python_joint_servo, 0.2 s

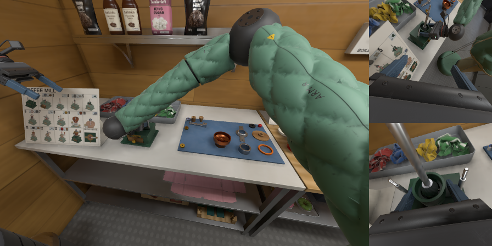R joints 117 -16 -114 104 -129 76 -55, 618 392 97, 83 18 -52, 19 -98 -4, 77. L joints 91 105 -67 109 138 -92 -47, 470 635 312, 19 -67 -72, -89 -42 15, 110. Torso joints 481. Camera 143 29 487, 80 17 -58, 22 -98 1
right.servo_j([2.049, -0.273, -1.985, 1.822, -2.252, 1.333, -0.952])
right.gripper.move(0.077)
left.servo_j([1.587, 1.830, -1.168, 1.903, 2.403, -1.614, -0.814])
left.gripper.move(0.110)
torso.move(0.481)

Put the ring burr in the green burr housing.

right.servo_j([2.058, -0.271, -1.974, 1.838, -2.244, 1.344, -0.945])
